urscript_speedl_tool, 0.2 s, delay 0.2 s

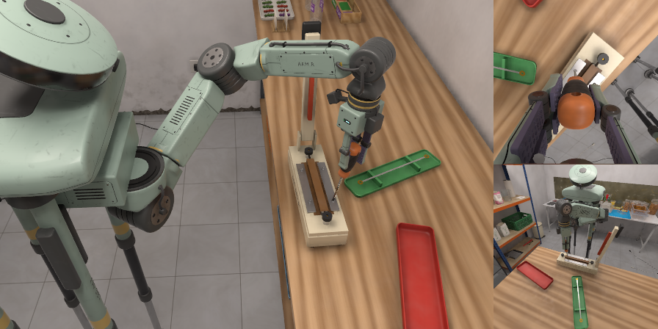R 227 656 732, -2 100 -1, -77 -2 -64, 31. Base. Camera 889, -1 68 73, 100 1 0

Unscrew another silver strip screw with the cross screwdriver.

speedl(in_tool([-0.012, -0.050, 0.001, 0.00, 0.01, -2.16]), a=5)
rq_move(209)
set_base([0.000, 0.000, 0.00])
